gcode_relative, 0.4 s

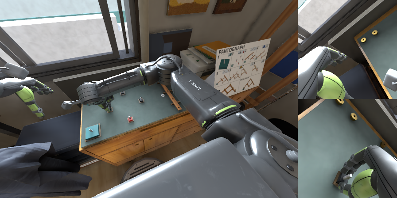R 467 72 35, -10 -11 -99, 99 -3 -10, 15, tips 15 31 124, 23 61 126, 7 61 125, -10 43 56, -22 41 51. L 440 252 206, 0 0 -100, -100 0 0, 96, tips 15 12 123, 21 -106 124, 4 -106 125, -13 -107 122, -28 -104 102. Base. Head -21 51. Camera 93 -25 500, 58 -23 -78, -36 -93 0

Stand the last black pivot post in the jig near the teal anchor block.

T1 G91 G1 X-2.8 Y-3.2 Z-3.2 A6.8 B-6.9 C-0.1 S0.6
T1 M100 (index) 1.0 0.9 0.2
T1 M100 (middle) -0.6 1.0 1.5
